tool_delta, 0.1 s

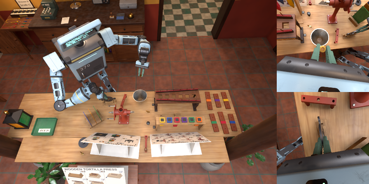R -378 1348 754, 34 94 3, 9 0 -100, 6. L -38 1162 875, -18 82 -55, -95 0 31, 19. Base. Camera 1454, -4 86 51, 100 5 0

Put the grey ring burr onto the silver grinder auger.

R515501458499500499494 L500500500500500500481 B500500500
